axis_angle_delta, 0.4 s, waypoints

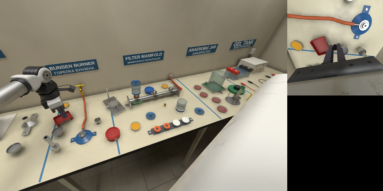R 791 15 92, 0 0 -100, -100 -2 0, 13. Base. Camera 237 -53 534, 61 -48 -63, -62 -78 0

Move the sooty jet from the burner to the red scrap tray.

position: 7.0 2.1 -2.8; rotation: 0.36 -0.90 0.24 0.5; gripper: 0.0
